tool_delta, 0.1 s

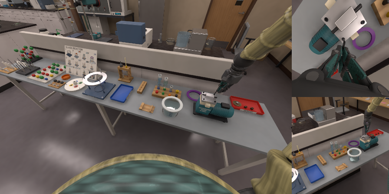R 524 488 543, 4 100 8, -22 -7 97, 4. Base. Head 0 46. Camera 691, 0 72 70, 100 0 0

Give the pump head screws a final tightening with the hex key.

R503488499503498539496 B500500500
